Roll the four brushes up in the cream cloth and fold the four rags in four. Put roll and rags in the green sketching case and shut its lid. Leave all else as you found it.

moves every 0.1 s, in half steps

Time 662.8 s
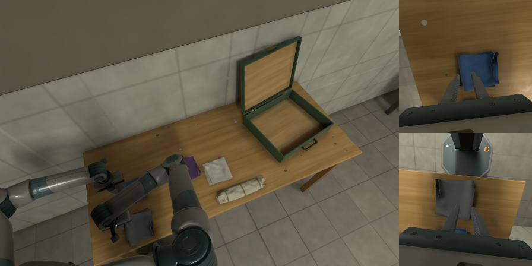C558 R401776294504600502405504470036e468714343 L385776338503600501592496540036e316679296

R483556465 L484556475505498496500
R493554483 L493556487
R501546494 L500546496
R504536497 L502536496
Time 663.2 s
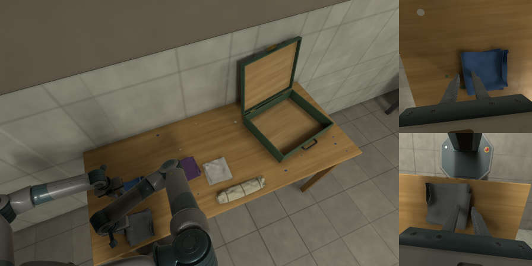C558 R399785291505600501404506471036e464718339 L383785336505600502591495540036e314685292

R501526498 L503524499
R501518498 L501516498
L501508498
hold
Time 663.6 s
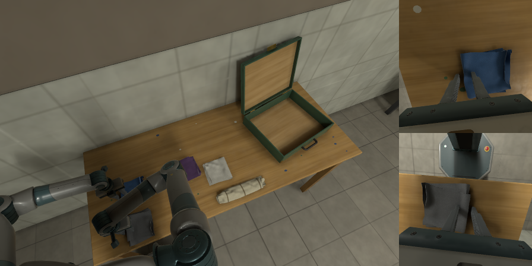C558 R399788291505600501404505471036e465720339 L383788336505600502591494540036e314687292

hold
hold
R504500500500500500497 L503502499500500500497
R506500501500500500495 L504502500500500500495
R508500502500500500495 L506500501499500502495
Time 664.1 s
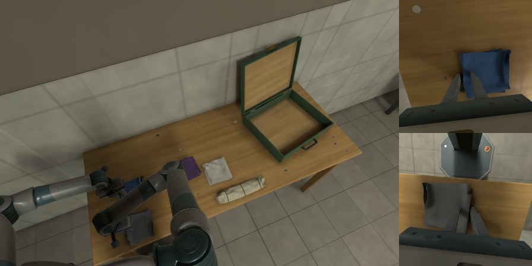C558 R400788291505600501404505471029e465720339 L383788336505600503591494540029e314687292

R506500501500500500495 L506500501499500502495
R506500501500500500496 L506500501499500502496
R506500501500500500495 L506502501500500500495
R509500500 L508502502500500500495
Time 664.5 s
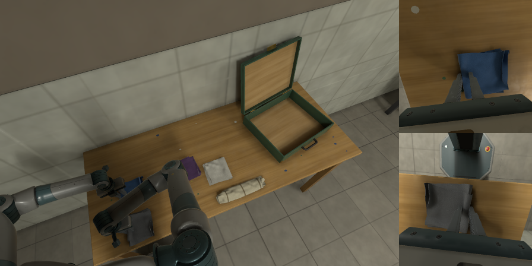C558 R401788291505600501404506471021e466720339 L384788337505600502591494540020e315687293

R509500500502500501495 L508502502500500500495
R511500501 L511502501
R511502501500500500495 L511502501500500500495
R511502501 L511502501
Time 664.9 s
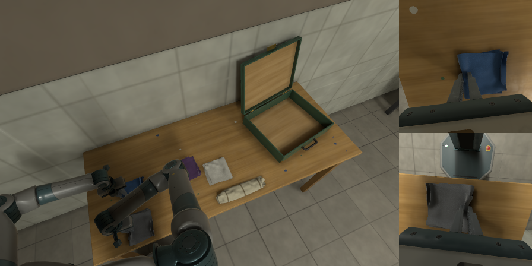C558 R402788292505600502404505471013e467720339 L385788337505600502591494541015e316688294

R509502500500500500496 L510502503500500500495
R509500500 L510502503
R509500500 L508504502499500502497
L507504499
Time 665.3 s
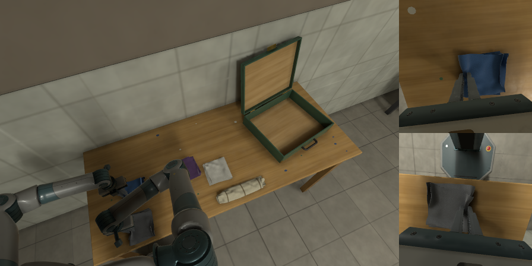C558 R403788292505600502404505471012e468720340 L386788338505600502591495541011e317688294

R506502501500500500497 L505504498500500500497
R504502500500500500497
R503502499500500500497 L503504499
R503502499500500500504
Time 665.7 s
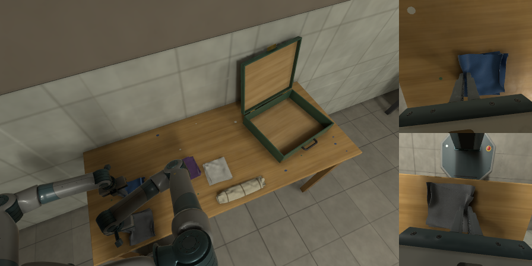C558 R403788292505600502404505471012e469720340 L387788338505600502591494541009e317688294

L503504499500502500497
hold
hold
hold
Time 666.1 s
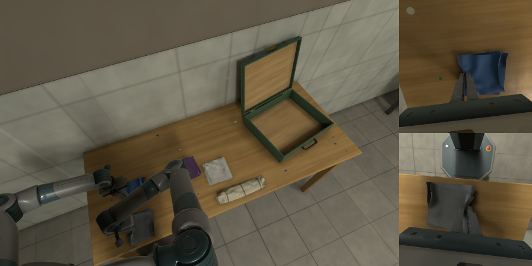C558 R403788292505600502404505471012e469720340 L387788338505600502592494540007e317688294

R503494499499498502500 L501498498498500504497
R504486500497498505500 L503490499497500505504
R507474499498498508500 L504478500497500510504
R509464500498498508500 L511464501497500510500
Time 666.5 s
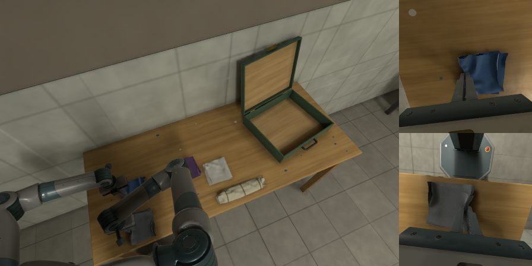C558 R404786292502600501405502470011e471719341 L387786338502600501592498540004e318687296

R515452501499500506500e520474522 L516450504
R522444505498500504500 L519442506
R526436507 L523436508
R527434508 L525434509
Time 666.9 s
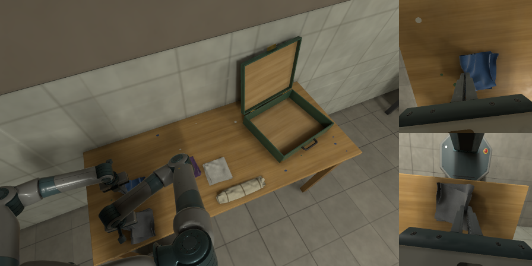C558 R407777293499600500405499470011e474715344 L390777339500600500592500540004e321682299

R528432511 L526432510
R532430513501498498500 L528428511
R533428514e516446534 L529428509500498500500e518456521
R533428516500496500500e514420542 L530426512
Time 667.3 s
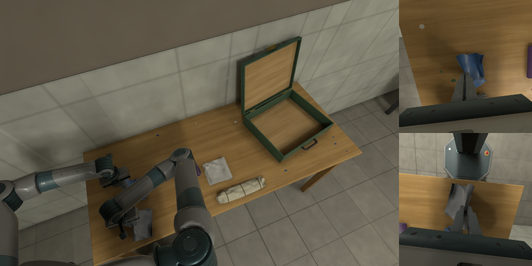C558 R412765296500600500405500469011e476709348 L395765341500600501591500540004e323675302

R532430517e516416541 L528428511498496499500
R530432521498496499500 L523430513
R529436525499496497500 L516434513500496500500
R525438530 L511438513500494500500
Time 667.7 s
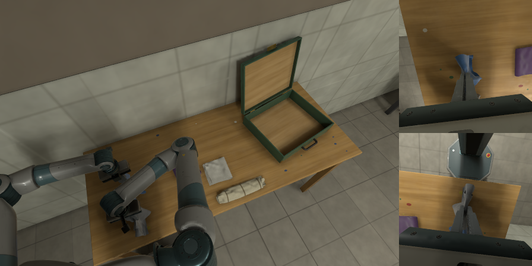C558 R417754300500600500406500467011e479697355 L398754344500600500591500542004e325668304

R520446527500496500500 L508446511
R515456522500496500500 L504458509500496500500
R511472513 L502472505
R505486507
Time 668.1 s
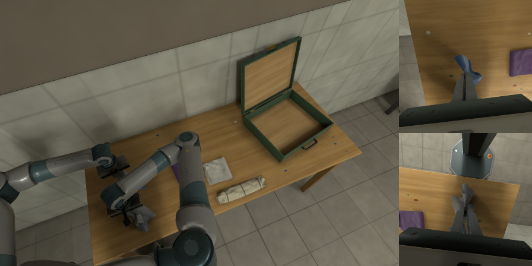C558 R419748304500600500406500465011e483690357 L399748345500600500590500544004e326664305

hold
hold
hold
hold
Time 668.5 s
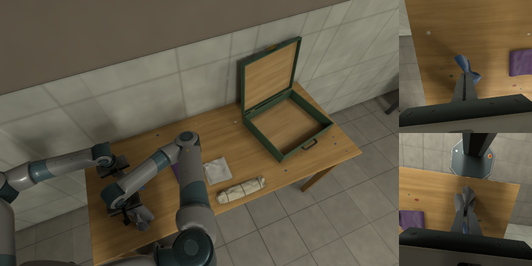C558 R419747304500600500406500465011e484690357 L399747346500600500590500544004e326663305

hold
hold
R499500497 L504498497
hold
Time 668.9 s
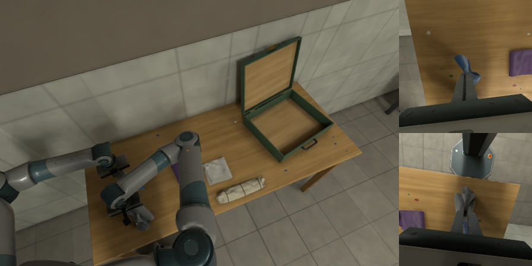C558 R419748304500600500406500465011e484690357 L399747345500600500590500544004e326663305

hold
hold
R499498497
hold
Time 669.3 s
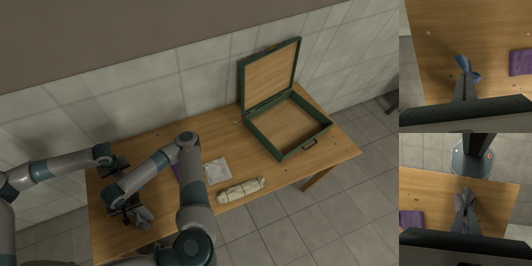C558 R419748304500600500406500465011e483690357 L399747345500600500590500544004e326663305

hold
hold
hold
hold
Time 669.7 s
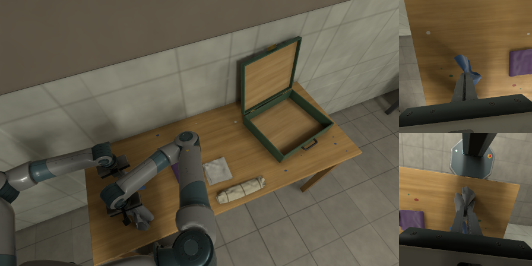C558 R419748304500600500406500465011e483690357 L399747345500600500590500544004e326663305

hold
hold
hold
hold
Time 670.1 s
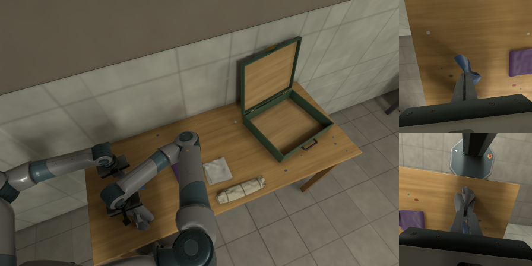C558 R419748304500600500406500465011e483690357 L399747345500600500590500544004e326663305

hold
hold
hold
hold
hold
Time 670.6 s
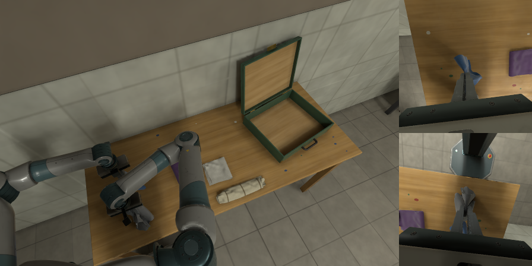C558 R419748304500600500406500465011e483690357 L399747345500600500590500544004e326663305

R510494510500498500500 L499494502
R519490524 L500490504500498500500
R532484542500496500500 L500482509
R539480553500496500500 L500478512
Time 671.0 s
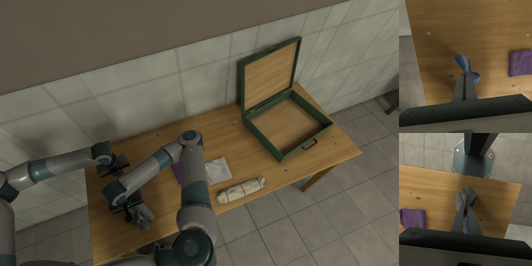C558 R421746307500600500407500464011e488688358 L399746346500600500589500545004e326663305

R544476561500496500500 L502476513500498500500
R546476562502496501500 L501476514
R548476563503494499500 L499476513
R548476563 L499474513500498500500
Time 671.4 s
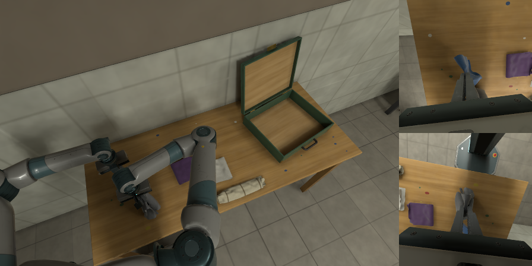C558 R429743318499600500408499462011e502683359 L399743349500600500589500546004e327661306

R547474564501494498500 L499474513
R545474563 L499474513502496501500
R548476563500494500500 L499476513
R545476563 L499476513
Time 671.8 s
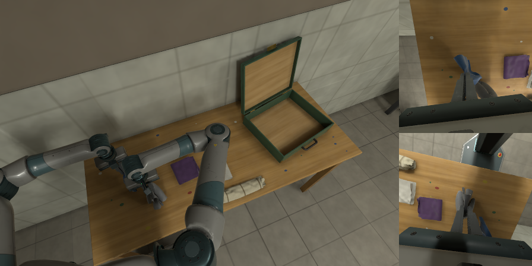C558 R436739329500600500409500459011e515678358 L399739352500600500588500547004e328659306

R544476565500496500500 L499476513500498500500
R541476566501496498500 L500476512
R538478569501494498500 L500478512500498500500
R535478569 L501478510500498500500
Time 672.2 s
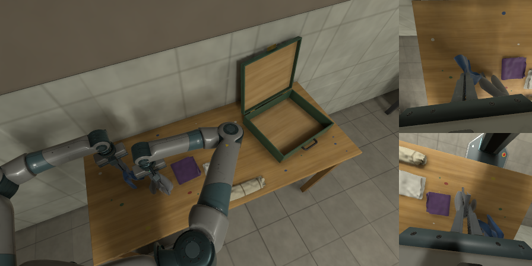C558 R443736340500600500410500456011e526674356 L399735354500600500588500548004e329657307

R534478571502494501500 L500478512500496500500
R534478571502494501500 L500478512
R534478571 L500480512
R534478571501494498500e531478490 L501480510500498500500e511486504
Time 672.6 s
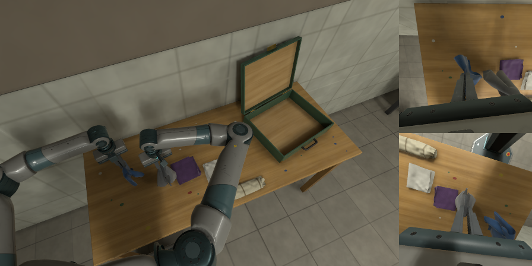C558 R449732352500600500412499453011e534671353 L399732357500600500587500549004e330655308

R534478571501494498500e525480491 L501478510
R533478573e523482492 L501478510500496500500
R534478571503494499500e521488491 L501478510
R533478568e517484493 L503480511
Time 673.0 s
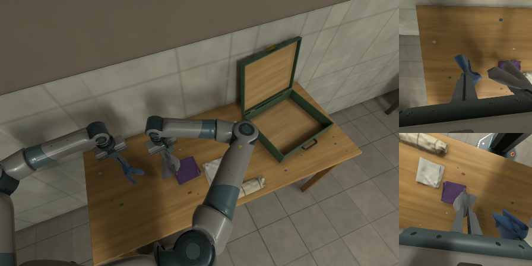C558 R455729365500600500413500451011e538668352 L400729359500600500586500551004e332652308

R530480562502496501500 L501482510
R523484549500496500500 L501484507501498498500
R515488531
hold
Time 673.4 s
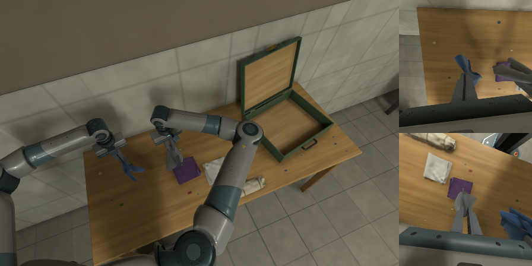C558 R459727374500600499414500448011e541666351 L400726361500600500586500551004e333651309

R501496503
hold
hold
hold
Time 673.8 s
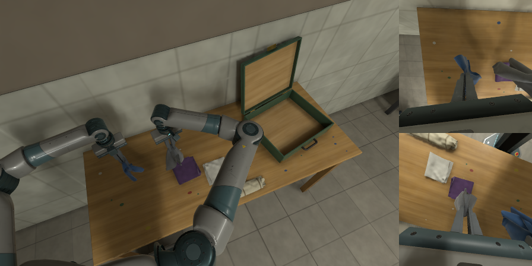C558 R459726375500600500414500448011e541666351 L400726361500600500586500552004e333651309

hold
hold
R497496496
hold
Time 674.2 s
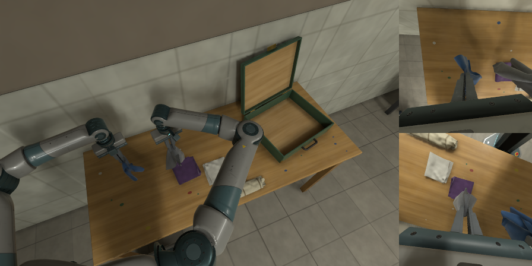C558 R459727375500600500414500448011e541666351 L400726361500600500586500552004e333651309

hold
hold
B500499500
B500495500
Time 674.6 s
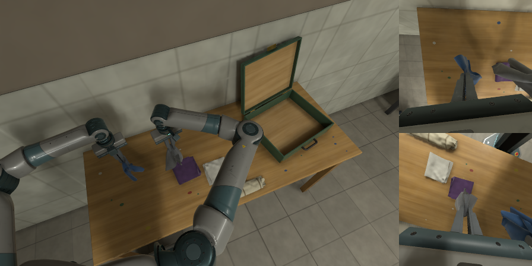C558 R459726375500600500414500448011e541666351 L400726361500600500586500552004e333651309

B500489500
B500483500
B501477500
B501471500
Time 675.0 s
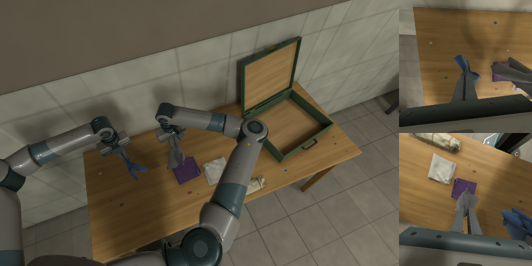C558 R465726377500600500414500448011e547666353 L406726363501600500586499552004e339651311

B501465500
B501459501
B501454501
B501450500
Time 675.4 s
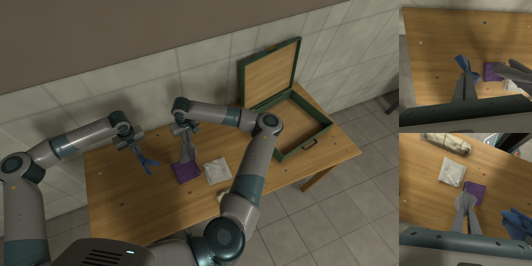C558 R481726384500600500414500448011e563666360 L422726370501600500586500552004e355651317

B501446500
B501442500
B501439501
B501436501
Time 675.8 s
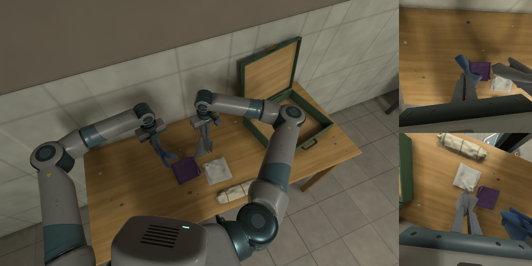C558 R504726393500600500415500448011e586666369 L445726379500600500585500552004e378651327

B501434500
R499498497 B502433500
B502432500
B501431500
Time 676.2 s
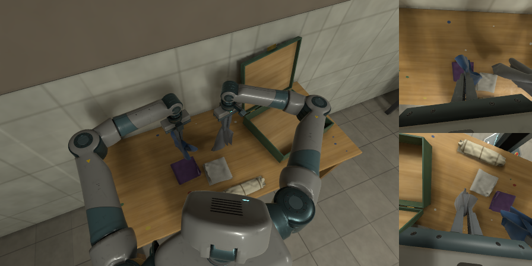C558 R531726404500600500415500448011e613666381 L473726390500600500585500552004e405651338

B501431501
B502433501
B502434500
B501436500
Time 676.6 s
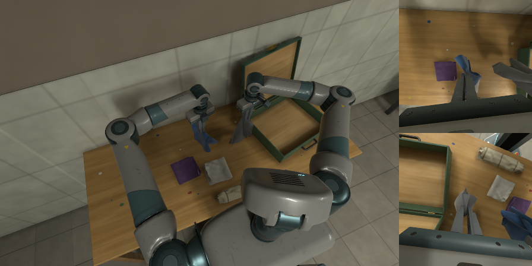C558 R559726415500600500415500448011e640666392 L500726401500600500585500552004e432651349

B501439501
B501442501
B501446500
B501450500
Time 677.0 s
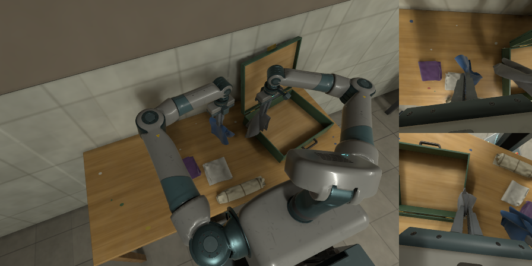C558 R582726425500600500415500448011e663666402 L523726410500600500585500552004e456651358

B501455500
B501459500
B501465500
B500471501
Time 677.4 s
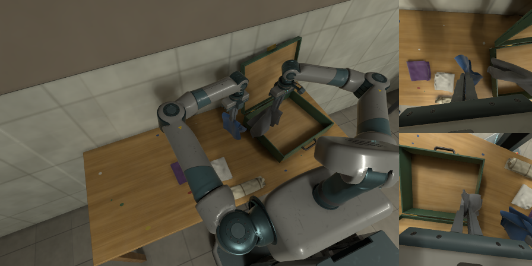C558 R599726432500600500415500448011e680666409 L540726417500600500585500552004e472651365

B500477500
B500483500
B501489500
hold
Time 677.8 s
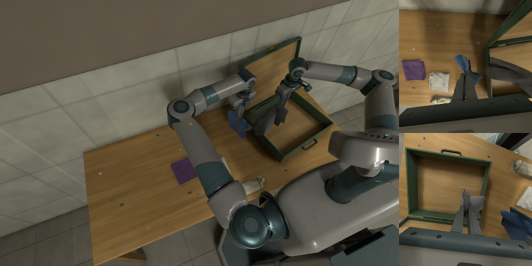C558 R606726435500600500415500448011e687665412 L547726420500600500585500552004e480651367

hold
hold
hold
hold
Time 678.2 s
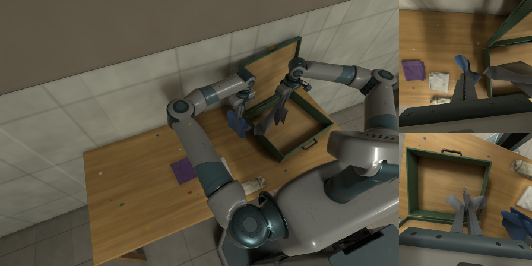C558 R606726435500600500415500448011e687666412 L547726420500600500585500552004e480651368

hold
hold
hold
hold
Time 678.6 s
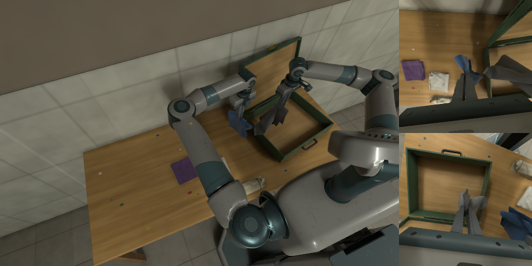C558 R606726435500600500415500448011e688666412 L547726420500600500585500552004e480651368

hold
hold
hold
hold
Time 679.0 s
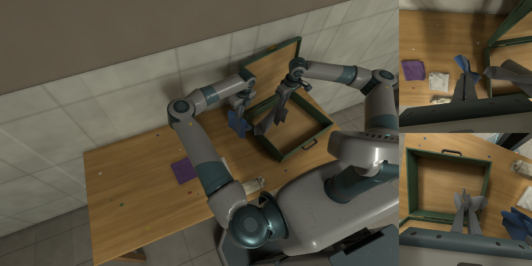C558 R606726435500600500415500448011e687666412 L547726420500600500585500552004e480651368

hold
hold
hold
hold
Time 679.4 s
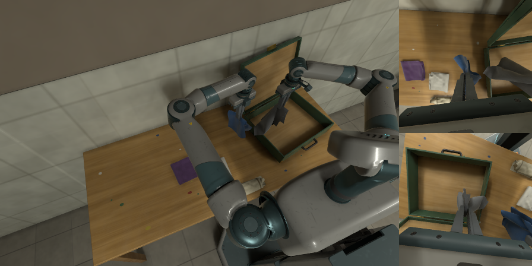C558 R606726435500600500415500448011e687666412 L547726420500600500585500552004e480651368

hold
hold
hold
hold
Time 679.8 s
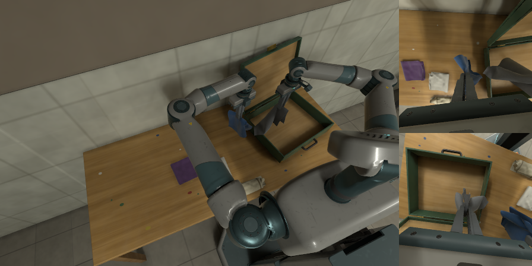C558 R606726435500600500415500448011e687666412 L547726420500600500585500552004e480651368

hold
hold
hold
hold
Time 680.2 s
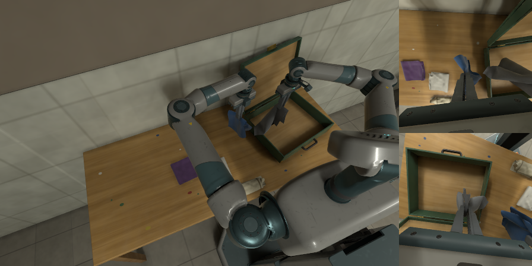C558 R606726435500600500415500448011e687666412 L547726420500600500585500552004e480651368

hold
hold
hold
hold
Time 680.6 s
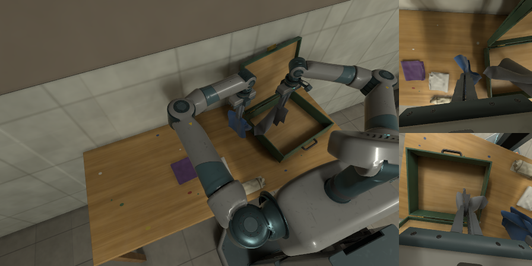C558 R606726435500600500415500448011e687666412 L547726420500600500585500552004e480651368

hold
hold
hold
hold
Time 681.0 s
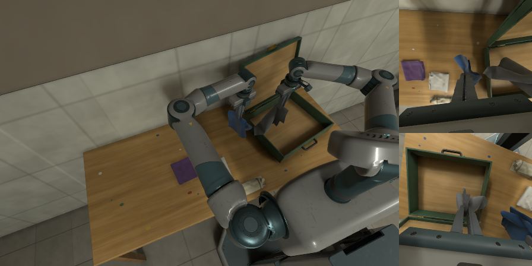C558 R606726435500600500415500448011e687666412 L547726420500600500585500552004e480651368

hold
hold
hold
hold
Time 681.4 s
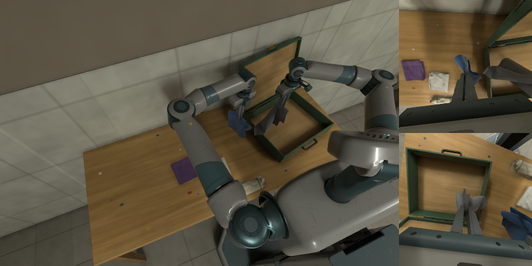C558 R606726435500600500415500448011e687666412 L547726420500600500585500552004e480651368

hold
hold
hold
hold
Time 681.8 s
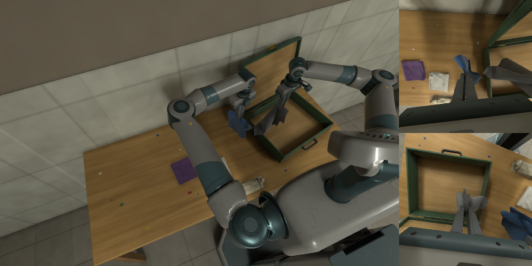C558 R606726435500600500415500448011e687666412 L547726420500600500585500552004e480651368

hold
hold
hold
hold
